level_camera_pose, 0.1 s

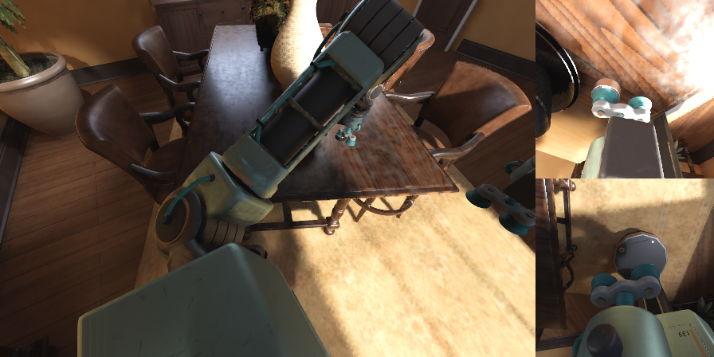R 332 276 162, 0 100 0, 48 0 -88, 40. L 270 492 579, -2 100 2, 48 3 -88, 0. Camera 1512, 0 78 63, 100 0 0
R583569290500600500548500412040 L567623395498600502548503412000

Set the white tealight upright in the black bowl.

R583569291 L562613400499600499548500412000
